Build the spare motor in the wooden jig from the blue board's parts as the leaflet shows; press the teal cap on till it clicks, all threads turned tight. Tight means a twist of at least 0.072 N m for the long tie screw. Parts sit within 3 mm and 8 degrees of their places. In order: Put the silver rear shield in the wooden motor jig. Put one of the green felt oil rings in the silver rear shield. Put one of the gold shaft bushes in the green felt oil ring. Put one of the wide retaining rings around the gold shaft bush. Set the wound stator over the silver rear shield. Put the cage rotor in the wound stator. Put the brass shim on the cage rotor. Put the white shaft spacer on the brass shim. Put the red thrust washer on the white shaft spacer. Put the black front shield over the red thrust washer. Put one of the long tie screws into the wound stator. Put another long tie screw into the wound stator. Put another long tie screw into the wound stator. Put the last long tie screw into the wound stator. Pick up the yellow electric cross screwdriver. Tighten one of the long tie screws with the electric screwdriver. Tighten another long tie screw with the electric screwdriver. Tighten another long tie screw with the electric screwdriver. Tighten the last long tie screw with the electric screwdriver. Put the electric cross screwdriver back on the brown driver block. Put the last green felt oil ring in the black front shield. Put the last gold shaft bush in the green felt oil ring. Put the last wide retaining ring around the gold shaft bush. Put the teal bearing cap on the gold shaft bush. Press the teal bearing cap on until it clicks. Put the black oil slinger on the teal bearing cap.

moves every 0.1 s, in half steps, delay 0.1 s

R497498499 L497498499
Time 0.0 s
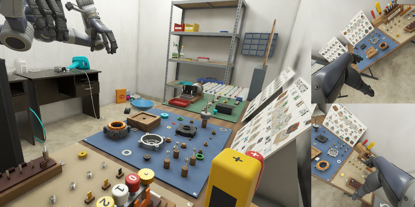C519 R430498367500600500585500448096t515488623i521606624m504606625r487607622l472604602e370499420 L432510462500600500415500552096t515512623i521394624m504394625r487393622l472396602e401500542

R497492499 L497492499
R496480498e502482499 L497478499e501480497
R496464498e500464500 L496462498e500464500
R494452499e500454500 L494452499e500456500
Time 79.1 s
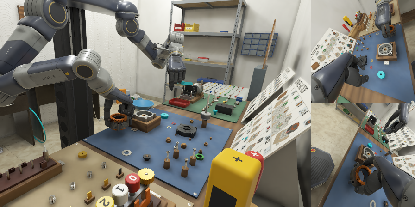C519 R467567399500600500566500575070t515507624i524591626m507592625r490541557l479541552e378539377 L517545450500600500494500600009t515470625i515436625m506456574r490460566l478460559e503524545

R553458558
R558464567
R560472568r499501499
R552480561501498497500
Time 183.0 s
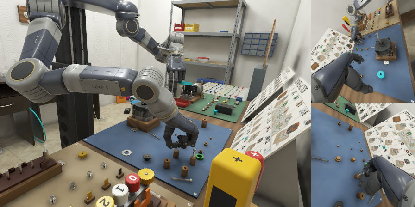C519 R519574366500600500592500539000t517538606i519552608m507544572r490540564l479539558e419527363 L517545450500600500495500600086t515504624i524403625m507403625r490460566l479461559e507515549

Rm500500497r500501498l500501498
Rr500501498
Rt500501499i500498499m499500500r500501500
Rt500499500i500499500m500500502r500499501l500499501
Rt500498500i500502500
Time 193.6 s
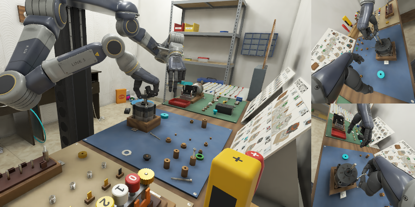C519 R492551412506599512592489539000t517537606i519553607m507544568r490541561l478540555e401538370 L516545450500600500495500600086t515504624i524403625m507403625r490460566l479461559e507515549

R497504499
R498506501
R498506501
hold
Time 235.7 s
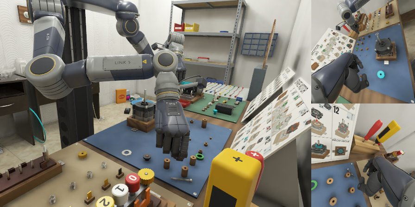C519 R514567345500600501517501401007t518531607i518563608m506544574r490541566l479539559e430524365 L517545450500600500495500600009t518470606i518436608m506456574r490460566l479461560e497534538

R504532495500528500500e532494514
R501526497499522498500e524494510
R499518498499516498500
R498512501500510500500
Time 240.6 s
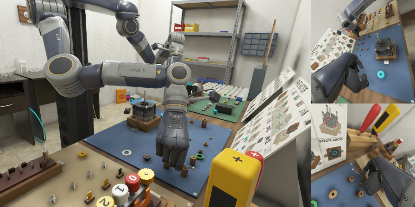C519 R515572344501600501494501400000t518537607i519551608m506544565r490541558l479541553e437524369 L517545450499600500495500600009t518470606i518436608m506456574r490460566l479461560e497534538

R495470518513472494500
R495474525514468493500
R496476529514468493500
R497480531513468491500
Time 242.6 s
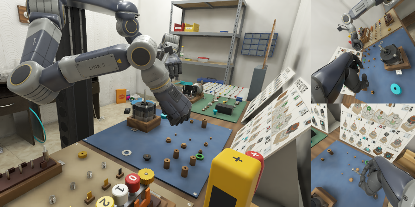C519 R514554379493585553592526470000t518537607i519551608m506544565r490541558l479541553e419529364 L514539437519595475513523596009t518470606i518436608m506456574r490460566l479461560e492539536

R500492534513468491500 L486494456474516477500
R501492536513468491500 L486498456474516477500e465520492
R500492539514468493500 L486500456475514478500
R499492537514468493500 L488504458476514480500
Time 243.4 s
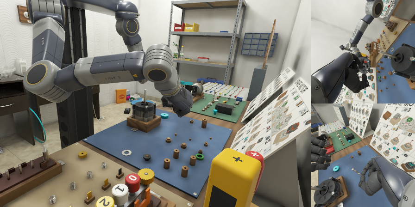C519 R514551395474574562596516522000t518537607i519551608m506544565r490541558l479541553e427528367 L510539417535571439544545578009t518470606i518436608m506456574r490460566l479461560e479547531

R500496539513468491500 L495508493494504495500
R499496537514468493500 L499504498
R500498534513470494500e537482508 L498502501499502498500
R500500532510474493500
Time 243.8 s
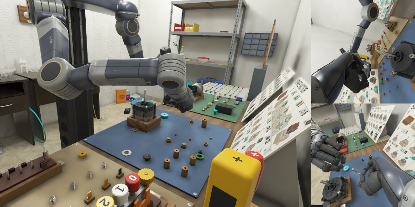C519 R514550403463569562589506546000t518537607i519551608m506544565r490541558l479541553e434527369 L510540415536567435547547575009t518470606i518436608m506456574r490460566l479461560e476548531

R500502524508480494500
R497504517508486497500
R497504509503492498500
R498502504502496499500
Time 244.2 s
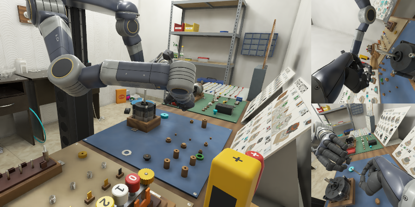C519 R513551408457567560581500558000t518537607i519551608m506544565r490541558l479541553e440524371 L510541416536567435548547574009t518470606i518436608m506456574r490460566l479461560e476548531

hold
hold
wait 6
L499506496
L500512490
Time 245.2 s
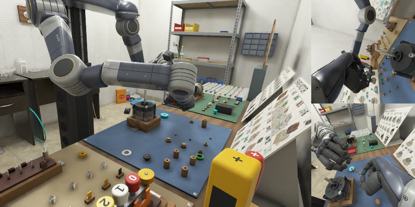C519 R514551408456567560581500559000t518537607i519551608m506544565r490541558l479541553e440524372 L510541415536567435548547574009t518470606i518436608m506456574r490460566l479461560e476548531

L502514489502498499500
L502512489
L502510492
L503510493
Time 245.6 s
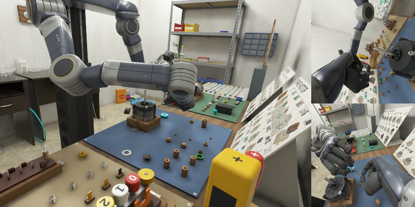C519 R514551408456567560581500559000t518537607i519551608m506544565r490541558l479541553e440524372 L510544413537568436547546575009t518470606i518436608m506456574r490460566l479461560e477548530

L503508493
L504508492
L504508492
L502506492
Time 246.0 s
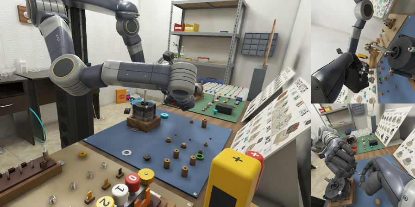C519 R514551408456567560581500559000t518537607i519551608m506544565r490541558l479541553e440524372 L512546411537567436547546575009t518470606i518436608m506456574r490460566l479461560e478548529

L501504497
hold
hold
hold
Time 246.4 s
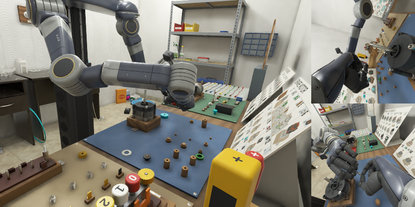C519 R513551408456567560581500559000t518537607i519551608m506544565r490541558l479541553e440524372 L512547410537567436547546575009t518470606i518436608m506456574r490460566l479461560e478548528

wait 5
L497498499t500495500i500505500
L496498498
Li500505500
Li501505500
L497500502t500499500i501505500
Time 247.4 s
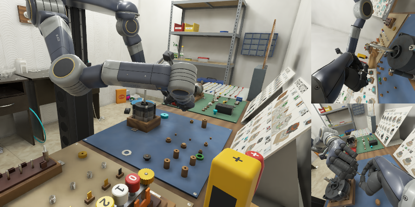C519 R514551408456567560581500559000t518537607i519551608m506544565r490541558l479541553e440524372 L512547410537567436547546575002t518466606i518440608m506456574r490460566l479461560e479548528

Lt500498500i501505500
Lt500497500i500505500
Lt500497500
Lt500499500i500500499
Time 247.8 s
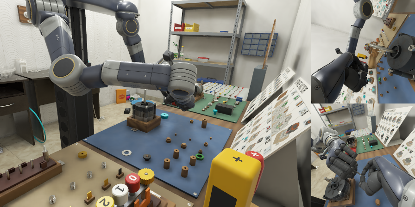C519 R514551408456567560581500559000t518537607i519551608m506544565r490541558l479541553e440524372 L512547410537567436547546575000t518464606i519446608m506456574r490460566l479461560e478548528

Lt500500499i501503498m500500499r500500499l500500499
Lm500500497r500500498l500500497
Lt500499499r500500497
Lt500498499m500500497l500500497
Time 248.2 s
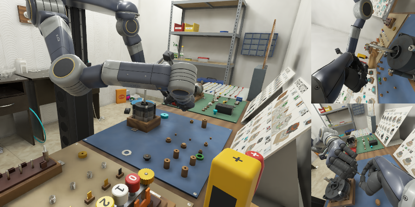C519 R514551408456567560581500559000t518537607i519551608m506544565r490541558l479541553e440524372 L512547410537567436547546575000t518464606i519447608m506456573r490460565l479461559e478548528

Lm500500497r500499498l500499498
hold
Lr500499498
Li500502499
Lt500499500i500501500r500500501
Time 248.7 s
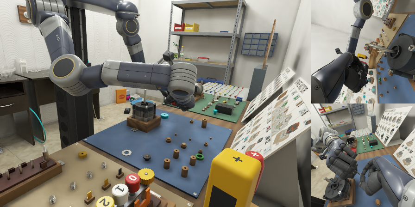C519 R514551408456567560581500559000t518537607i519551608m506544565r490541558l479541553e440524372 L512547410537567436547546575000t518464606i519447608m507456569r490459561l479460555e478548528

Lt500501500i500499500
Lt500502500i500498500
Lt500504500i500496500
Li500496500
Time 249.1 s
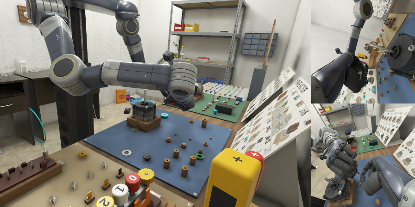C519 R514551408456567560581500559000t518537607i519551608m506544565r490541558l479541553e440524372 L512547410537567436547546575000t518465606i519445608m507456569r490459562l479460555e478548528

Lt500501500i500496500m500500501l500500501
Lt500499500i499497500m500500503r500500502l500500502
Lm500500504l500501503
Lm500500504r500500502
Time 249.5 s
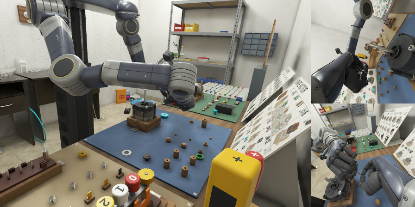C519 R514551408456567560581500559000t518537607i519551608m506544565r490541558l479541553e440524372 L512547410537567436547546575003t518466606i519441608m507456571r491459563l478460557e478548528

L498498501r500500502
Ll501500501
L501498502
Ll500500501
hold
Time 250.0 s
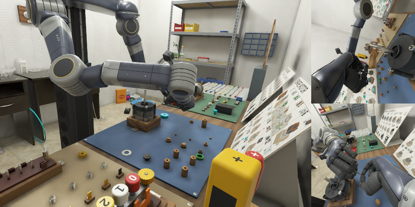C519 R514551408456567560581500559000t518537607i519551608m506544565r490541558l479541553e440524372 L512547410537567436547546575003t518466606i518440608m507456574r491459566l479461559e479548528

hold
Lt500495500i501506500
hold
Li500506500
Li500502499
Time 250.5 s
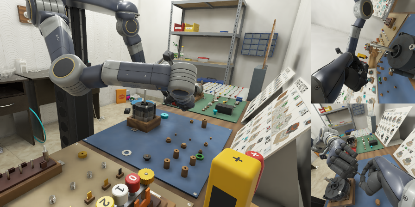C519 R514551408456567560581500559000t518537607i519551608m506544565r490541558l479541553e440524372 L512547410537567436547546575000t518462607i519445609m507456574r491459566l478461560e479548528

Lt500501499i500502498l500500499
Lm500500497r499500497l501500498
Lt500499499i500504499l501500497
Lt500498499m500500497r500500497
Lm500500497r500499497l500500498
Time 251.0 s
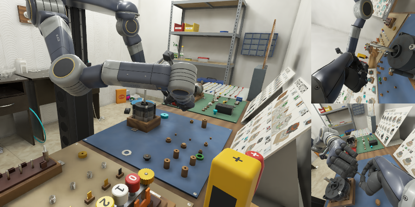C519 R514551408456567560581500559000t518537607i519551608m506544565r490541558l479541553e440524372 L512547410537567436547546575000t517463606i519446608m507456572r490459564l479461558e479548528

Ll500499498
hold
hold
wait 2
Rt500502499i501498499l500500499
